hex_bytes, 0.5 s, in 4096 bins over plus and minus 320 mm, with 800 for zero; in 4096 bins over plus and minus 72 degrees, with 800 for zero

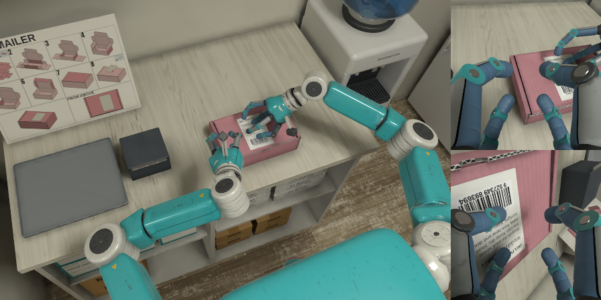R 102 940 663, -72 67 -16, -63 -55 56, 55, tips 0 -35 123, 33 0 123, 0 34 123, -34 0 123. L 18 861 554, -5 40 91, 61 -71 35, 41, tips 0 27 123, 26 0 123, 0 -27 123, -26 0 123. Base. Camera 1901, 2 85 52, 100 -2 0

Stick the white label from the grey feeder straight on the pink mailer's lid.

7EB7E681E8008008008FA800800800800800800800800800800800800800800800800800800ADB800800800800800800800800800800800800800800800
